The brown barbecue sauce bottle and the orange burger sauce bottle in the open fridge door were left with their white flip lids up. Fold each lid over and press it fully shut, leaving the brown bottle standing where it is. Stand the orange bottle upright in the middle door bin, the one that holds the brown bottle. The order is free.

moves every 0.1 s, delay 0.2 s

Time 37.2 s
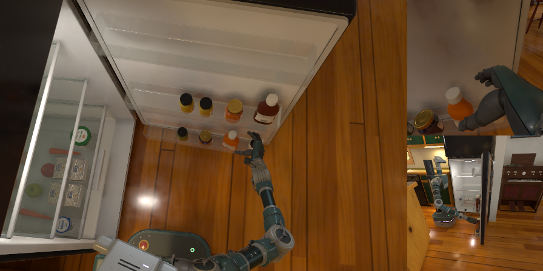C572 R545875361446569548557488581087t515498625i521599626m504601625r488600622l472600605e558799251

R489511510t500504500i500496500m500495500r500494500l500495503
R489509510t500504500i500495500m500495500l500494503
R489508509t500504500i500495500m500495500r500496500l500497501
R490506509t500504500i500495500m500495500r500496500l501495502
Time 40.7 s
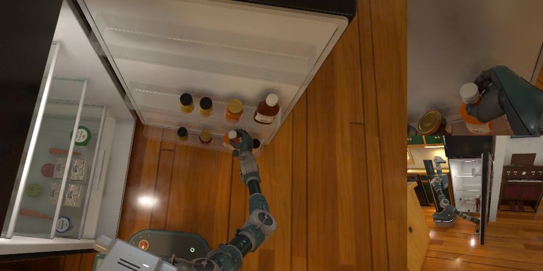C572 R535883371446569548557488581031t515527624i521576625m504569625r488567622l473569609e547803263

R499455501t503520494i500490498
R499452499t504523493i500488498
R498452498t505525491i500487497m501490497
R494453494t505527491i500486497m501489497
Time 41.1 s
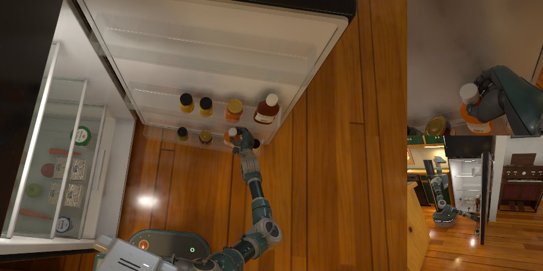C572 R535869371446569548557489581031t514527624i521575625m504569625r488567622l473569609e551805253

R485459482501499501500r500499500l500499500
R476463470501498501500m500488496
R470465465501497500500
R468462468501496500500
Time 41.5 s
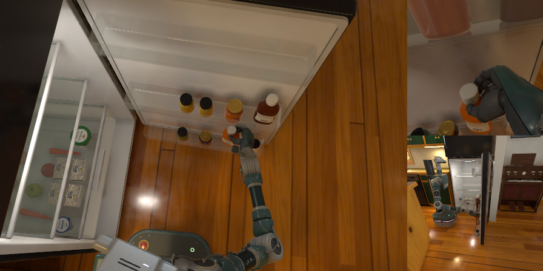C572 R530853364445569548557489582030t514527624i521575625m504569626r488566622l472569609e552809240

R467458475500495500500
R467454483500494500500
R467451490500493500500
R467450493500493500500
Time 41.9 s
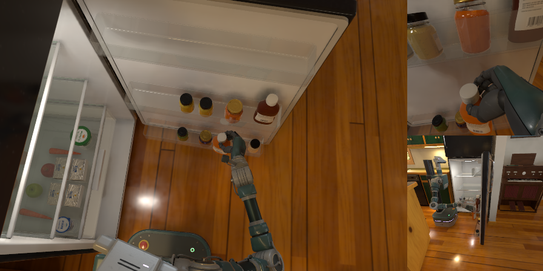C572 R517837354444570544552488585030t514527624i521575625m503568625r488566622l472568609e553810231

R468449495500493500500
R469450497500493500500
R469450499500494500500
R468450500500494499500
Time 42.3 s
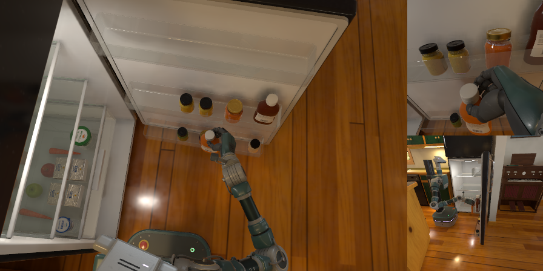C572 R504817352440570539544489589030t514527624i521575625m503568625r488566622l472568609e556806237

R468449502500495499500
R469450503500495500500t506527490i500486497
R469450505501495500500
R468451506501496500500
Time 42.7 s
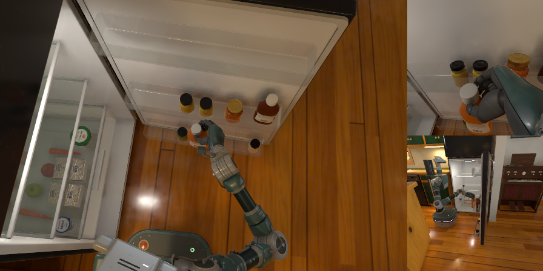C572 R493800352439571534538489592030t514527624i521575625m503568625r488566622l472568609e555804247

R468451508500496499500e481488546
R469451509500496500500
R469451510500497500500
R469451511500497500500
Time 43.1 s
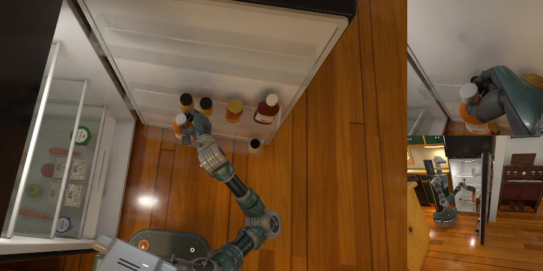C572 R478778356437571530532489594030t515527624i521575625m503568625r488566622l472568609e547797270

R469453513501497499500
R470455516501497499500e472473540
R472462524
R475471533500499500500
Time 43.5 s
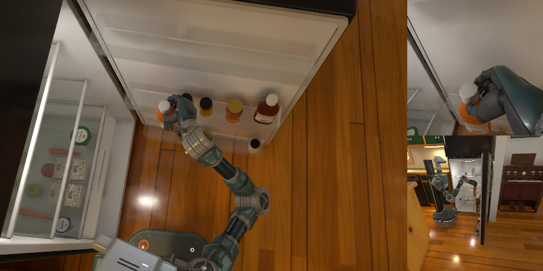C572 R467762361436572528528488595030t515527624i521575625m503568625r488566622l472568609e540789284

R482484540500499500500
R487493542t503527491i500485497
R490498541501500500500e479489513
R492499536
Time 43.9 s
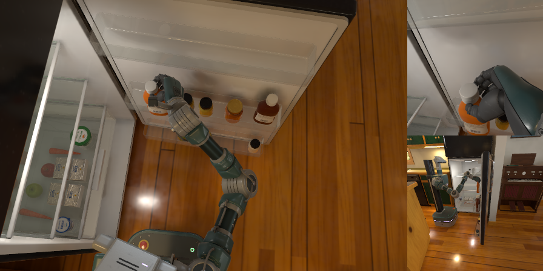C572 R458753377436572525526489596030t516527624i521575625m503568625r488566622l472568609e527777299

R495499522
hold
hold
hold
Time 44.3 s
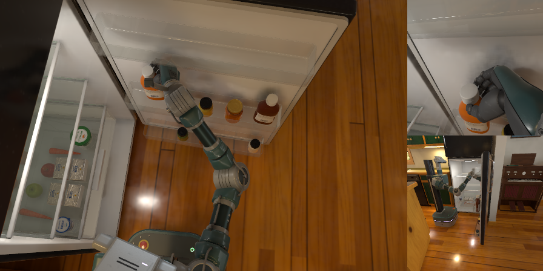C572 R455753387436572526526489596030t514527624i521575625m503568626r488566622l472568609e522774302

R500499499
hold
hold
R500499499
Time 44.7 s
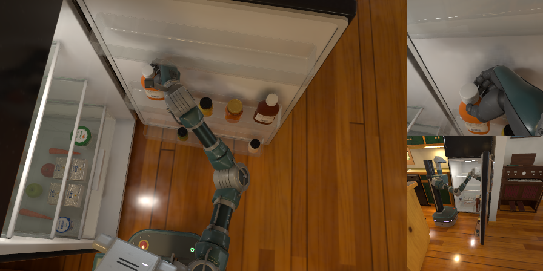C572 R456753387436572526526489596030t514527624i521575625m503568625r488566622l472568609e522774301

hold
hold
hold
R499510499
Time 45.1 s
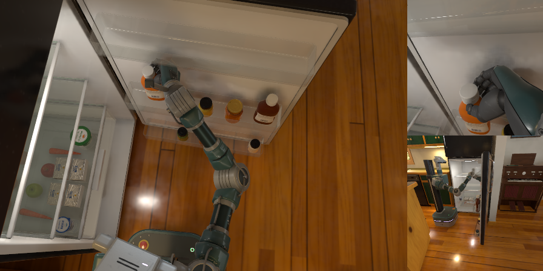C572 R456753387436572526526489596030t514527624i521575625m503568625r488566622l472568609e522774301

R499523499
R500532499
R500529499500500501500e501521490
R499529499
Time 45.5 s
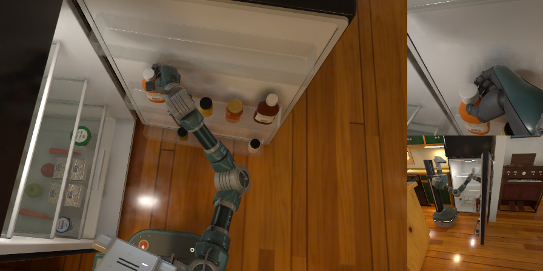C572 R456762387436572526526489596030t514527624i521575625m503568625r488566622l472568609e523779299

R499528499
R500522499500500500500
R500515499
R499509499
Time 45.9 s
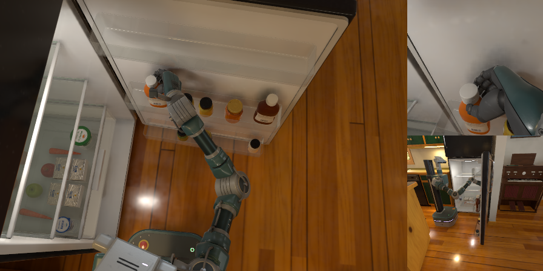C572 R456774387435572526526489596030t514527624i521575625m503568625r488566622l472568609e524786295

R499508499
R500504499
hold
hold
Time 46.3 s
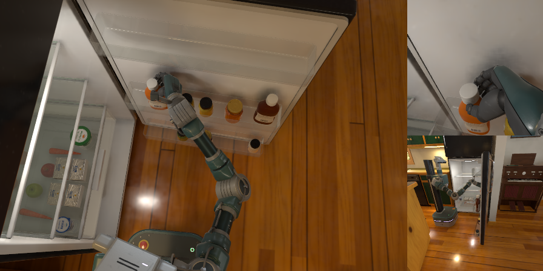C572 R456777387435572526526489596030t515527624i521575625m503568625r488566622l472568609e524788294

hold
R498502499t502514496i500493499m501494498
Rt499500500i499500500m500499500
Rt500499500i500501500m500501500r500501500l500501500
R499501499t500498500i500501500m500502500r500502500l500502500
Rt500498500i500502500m500503500r500503500l500503500
Rt500497500i500502500m500503500r500504500l500504500
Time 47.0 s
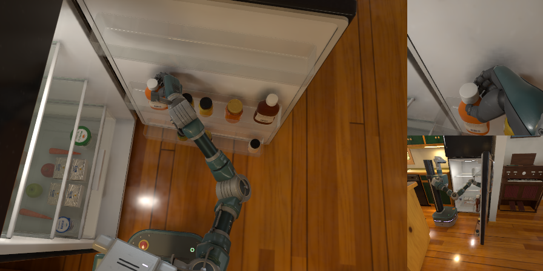C572 R456777387435572526526489596033t515525625i520577625m504569625r488567622l472569609e524788294

Rt500490500i500508500m500509500r500510500l500510500
Rt500491500i500508500m500509500r500509500l500509500
Rt500494500i500506500m500506500
R499499500i500499500m500501500
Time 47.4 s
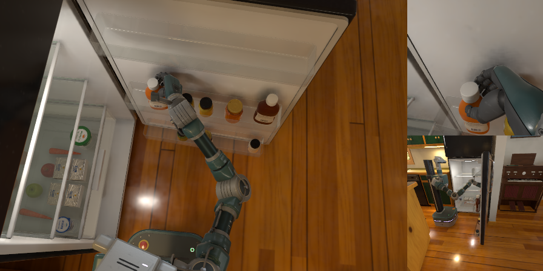C572 R456778387435572526526489596045t515519625i521583626m504576625r488574622l472576610e524788294

R504495498t500496500i501500500m500502500r500504500l500504500
R512489494i500499500l500504500
R520484491t500493500i500504500m500506500r500507500l500507500
R522482489i500502500l501504500e515496496
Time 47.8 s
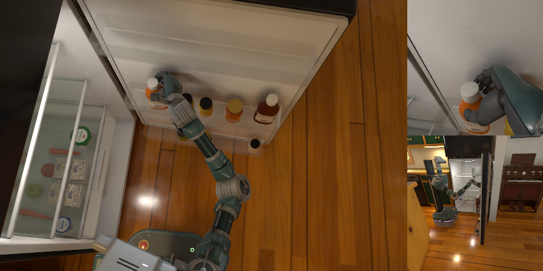C572 R456777387435572526526489596052t515515625i521585626m504580625r488579622l472581609e525788294

R521481485t501495500i500503500m500505500r500506499l500505500e514497495
R518479480t501492500i500506500m500508500r500508499l500507498
R515478474t500494500i500505500m500505500r500505500l500505499
R511477468t500491500i500509500m500509500r500509500l500507497
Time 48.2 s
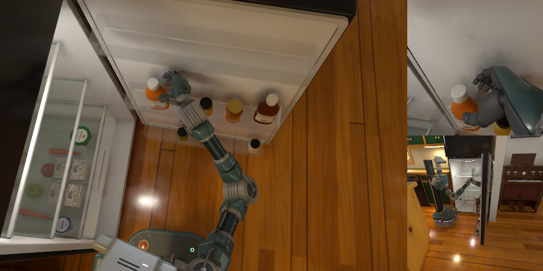C572 R466769382435572526526489596064t515508625i521588626m504586625r488587622l472589609e533786291

R508478466t500496500i500504500m500504500r500504500l500503499
R507480468t500492500i500508500m500508500r500508500l500507497
R505485477t500489499i500506500m500511500r500508500l500507497e508498496
R502492489t500489499i500506499m500511500r500511500l500508496
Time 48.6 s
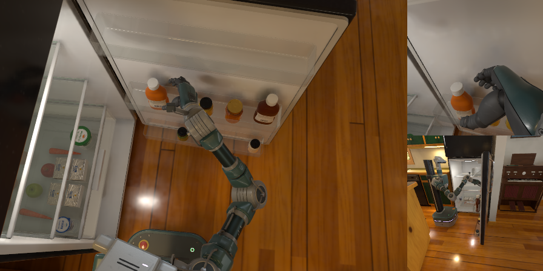C572 R470760369435571526527489596082t515499625i521597626m504595626r488595622l473594607e540784288

R499498497i500504499r500506500l499506497
Rr500504500
Rt500499500l500502499
hold
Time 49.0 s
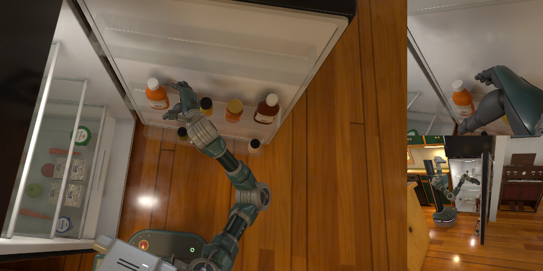C572 R472757365435572526526489596096t515488623i521604625m504606626r488606622l472603603e540784288

hold
hold
R504486489501500499500t500505501i500495501m500495499r500495500l500497502
R510471478503500499500t500507501i500492501m500492499r500492500l500495503
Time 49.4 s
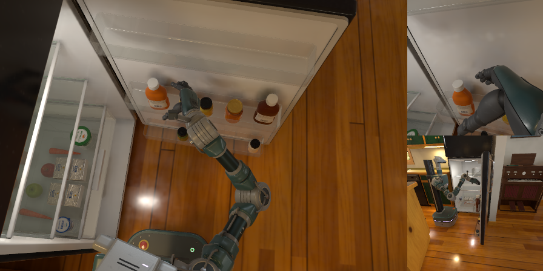C572 R472757365435572526526489596096t515487623i521606624m504606626r488607622l472605602e540784288

R515459471504500499500t500508501i500492501m500489500r500489500l500492504
R517456472503500499500t500509500i500493500m500494500r500495500l500491504e514479501
R518453476503500498500t500506500i500495500m500494500r500496500l500492503e511475504
R519451482503500498500t500505500i500494500m500495500r500493500l500493503e508472506
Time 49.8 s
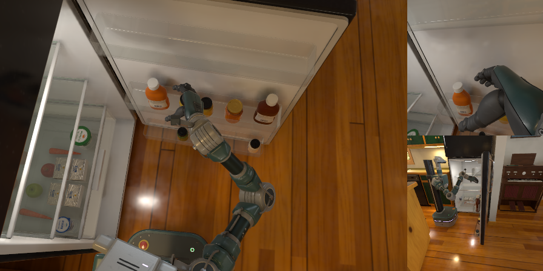C572 R476745357436571529526485595087t515495624i521597625m504597625r488597622l472598606e545777288

R520449488503500499500t500506500i500495500m500495500r500490500e508468506
R521448493502500499500t500506500i500495500m500495500r500494500l501494501e504466508
R521448496502499499500t500506500i500495500m500495500r500495500
R521448497502499499500t500506500i500495500m500495500r500495500l500496500
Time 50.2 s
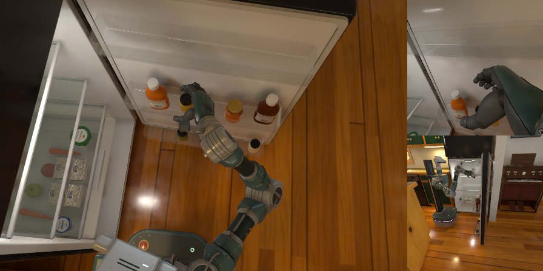C572 R485725350437571532526481595072t515503624i521590625m504591625r488589622l472590609e548764291

R521447498502500499500t500505500i500495500m500495500l500498500
R521447498502501499500t500505500i500495500m500495500r500495500l500496500e500461504
R522450502t500505500i500495500m500495500r500495500l500496500
R523454507502500500500t500505500i500495500m500495500r500495500l500496500
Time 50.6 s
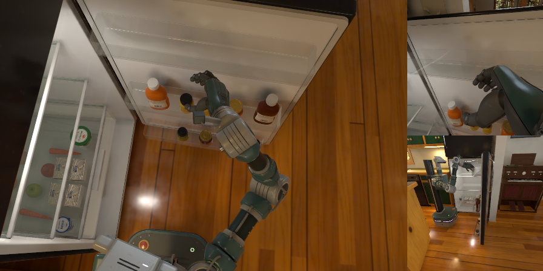C572 R494704349438571533525478594060t515510624i521584625m504585625r488584622l473584609e549747293

R523466519502500500500t500504500i500496500m500495500r500496500
R522480530t500504500i500496500m500495500r500497500l500497500
R519495537t500502500i500499500m501500500l500498500e492495505
R515505535t500506500i500496500m500499500r500497500l500497500
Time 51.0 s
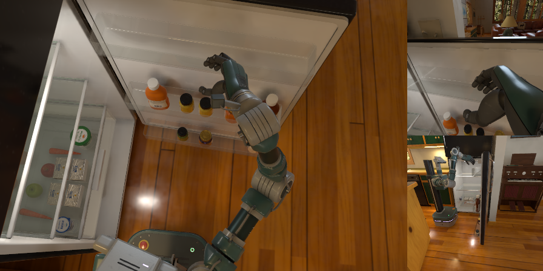C572 R503688353438571534525477594049t515515624i521578625m504580625r488578622l473580609e548737293

R508516525t500503500i500497500m500497500
R503521512t500503500m500498500r500497500l500497500
R499522504i500498500l500499500
R498521500t500499500i500499500m500499500r500497500l500497500
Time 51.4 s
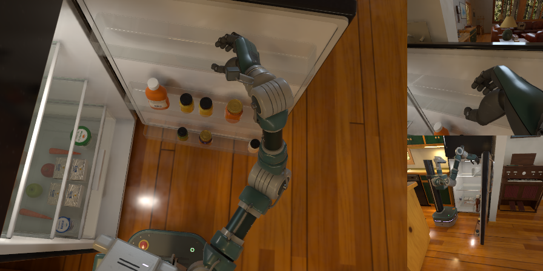C572 R510691367438571534525477594041t515520624i521574625m504576625r488575622l473577609e546738294

R497521499t500504500i500497500
R497519499t500501500m500498500
R497512499i500499500m500500501
Rt500506499i500496499m500498500
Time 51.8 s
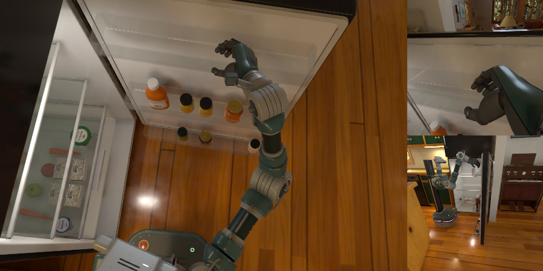C572 R509700368438571535526476594037t515521624i521572625m504575625r488572622l473574609e549746293

Rt500501500i500499500
Rt500502500i500499500r500496500l500497500
Rt500505500i500497500m500498500r500494500l500494500
Rt500503500i500496500m500495500r500495500l500496500
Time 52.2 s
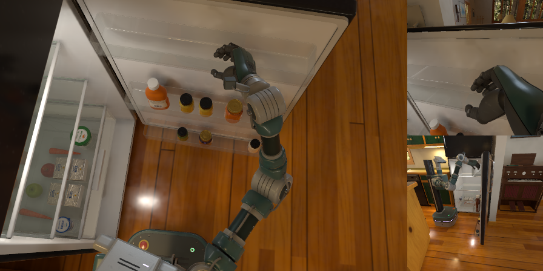C572 R509702368438571535526476594032t515524624i521569625m504573625r488572622l473573609e549747293

Rt500503500i500496500r500495500l500495500
Rt500503500i500496500m500495500r500495500l500495500
Ri500496500m500495500r500495500l500495500
Rt500503500i500496500m500495500r500494500l500494500
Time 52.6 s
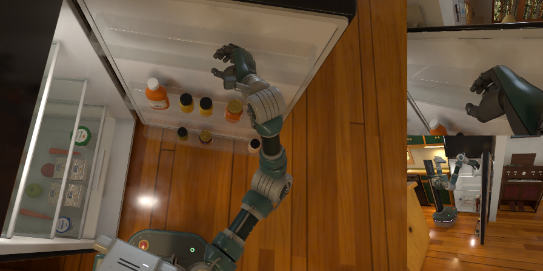C572 R509702368438571535526476594025t515527624i521566625m504568625r488565622l472567609e549747293

Rt500503500i500496500m500495500r500495500l500494500
Rt499503500i500495500m500495500r500494500l500494500
Rt499503500i500495500m500495500r500494500l500494500
Rt500504500i500495500m500495500r500494500l500494500
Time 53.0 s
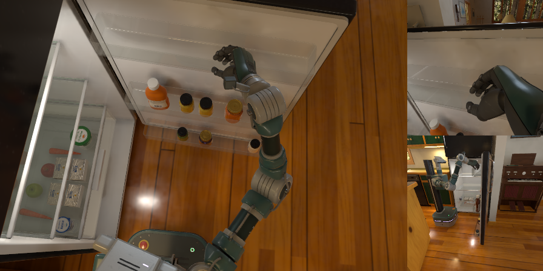C572 R509702368438571535526476594016t516531624i521561625m504562625r488558622l472560609e549747293

Rt500504500i500495500m500495500
Rt500504500i500500499m500495500r500500499
Rt500504500i500501500m500495500l501500500
Rt500504500i500502500m500495500
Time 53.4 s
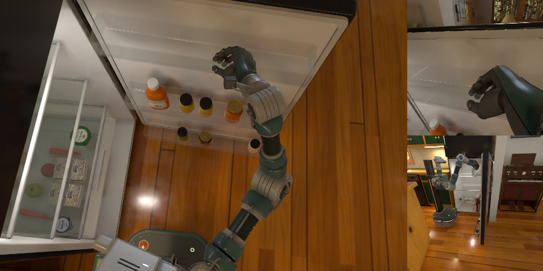C572 R509702368438571535526476594006t515535624i521556626m504556625r488553622l472554610e549747293

Rt500504500
Rt500501500i500499500m500499500l500499500
Rt500506498i500496499m500498498
Rt501511496i500493498m500496498r500499500
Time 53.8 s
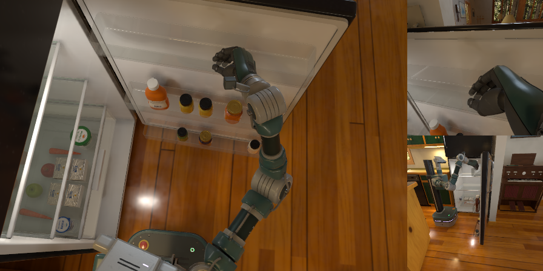C572 R509702368438571535526476594002t515538625i521557626m504553626r488554621l473554610e549747293

Rt501514495i500493497m500495497l500499499
Rl500498499
Ri499494498m501494497r500499499
R498499497l500499500
R497499495501502500500t501513495r500499500
R495499492l501499500
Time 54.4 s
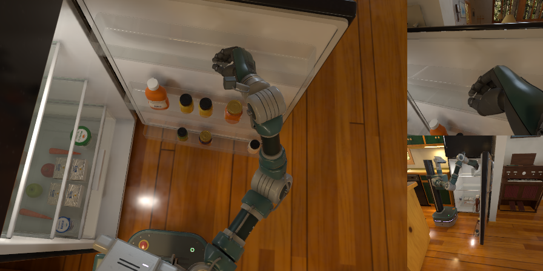C572 R509702368438571535525476594000t515540624i521554625m504552625r488553621l472552609e549747293

R493499489500503499500
R492499488499503500500
R492499488500503500500
R493500489500503500500e500504500
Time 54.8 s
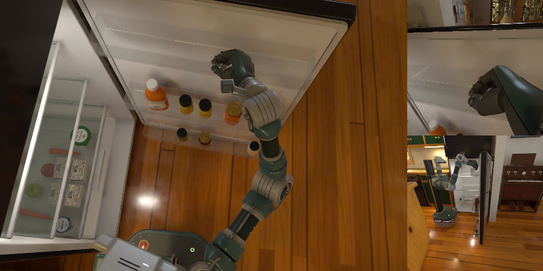C572 R508702365440571537529476593000t515541624i521555625m505553626r488553622l473553610e550747292

R494500490500503500500e498503501
R494499491500503500500
R495499492
R496500494500502500500
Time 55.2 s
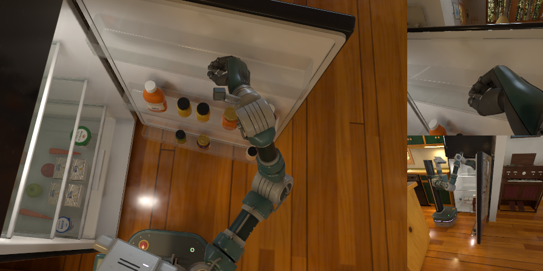C572 R505702361441571539532476592000t515540624i521554625m505553626r488553621l473553610e550748292

R497499496
R498499497
hold
hold
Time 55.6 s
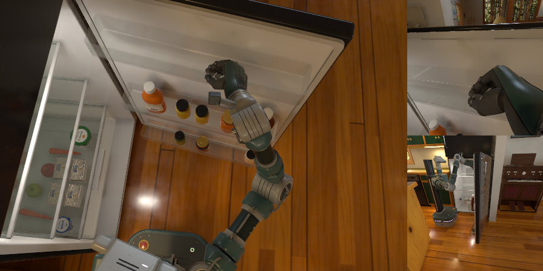C572 R504702360442570541534476591000t515540624i521554625m505553626r488553621l473553610e550748292

Rt500506498i500497499m500497499
Rt500501500i500499500m500499500l499500500
Rt500499500i500501500m500501500r500501500l500501500
Rt500499500i500502500m500502500r500502500l500502500
Rt500498500i500502500m500502500r500503500l500502500
Rt500497500i500503500m500503500r500504500l500503500
Rt500491500i500508500m500510499r500510500l500511500
Rt500488500i500512500m500514500r500510500l500515500
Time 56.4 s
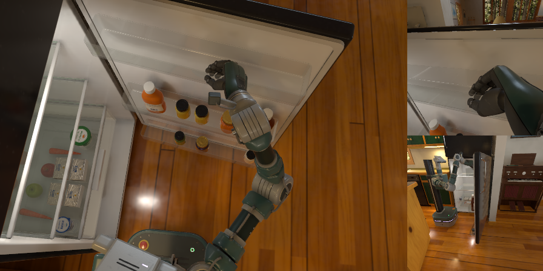C572 R504702359442570541534476591004t515538624i521557625m504555626r488555621l473555610e550748292

Ri500509500m500511499r500509500
Rm500506500r500507500l500507499
hold
hold
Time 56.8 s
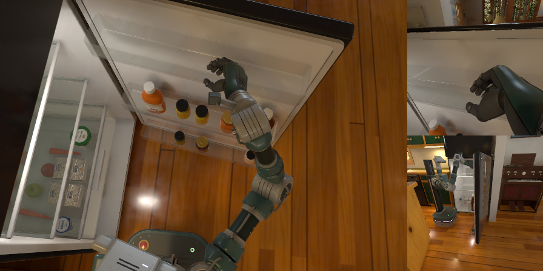C572 R504702359442570541535476591027t515526624i521568625m504568625r488566621l473569610e550748292

R499493499t500496500i500504500m500503500r500504500l500504500
R500481499501500501500
R501472498502500502500t500495500i500505500m500504500r500505500l500505500
R502469497502500502500t500495500i500504500m500504500r500504500l500504500
